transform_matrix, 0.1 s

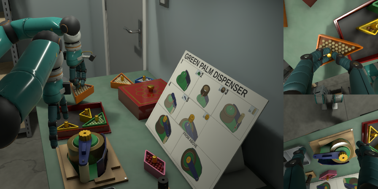R 439 4 139, 0 0 -100, 0 100 0, 126, tips 0 -75 146, 12 74 147, -12 74 147. L 455 413 98, 3 9 -100, -32 -94 -10, 3, tips 0 10 145, 12 -9 147, -12 -10 147. Base. Camera 609 -800 603, 7 90 -42, 100 -8 -1
right matrix: -1.000 0.000 0.000 0.439 0.000 1.000 0.000 0.004 0.000 0.000 -1.000 0.139; gripper: 0.126; thumb: 0.000 -0.075 0.146; index: 0.012 0.074 0.147; middle: -0.012 0.074 0.147
left matrix: 0.948 -0.317 0.029 0.455 -0.319 -0.943 0.091 0.413 -0.001 -0.096 -0.995 0.098; gripper: 0.003; thumb: 0.000 0.010 0.145; index: 0.012 -0.009 0.147; middle: -0.012 -0.010 0.147
base: 0.000 0.000 0.000

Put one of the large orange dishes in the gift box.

right matrix: -1.000 0.000 0.000 0.439 0.000 1.000 0.000 0.004 0.000 0.000 -1.000 0.140
left matrix: 0.943 -0.330 0.026 0.439 -0.332 -0.940 0.080 0.366 -0.002 -0.084 -0.996 0.102; gripper: 0.000; thumb: 0.000 0.003 0.142; index: 0.012 -0.004 0.145; middle: -0.012 -0.004 0.145
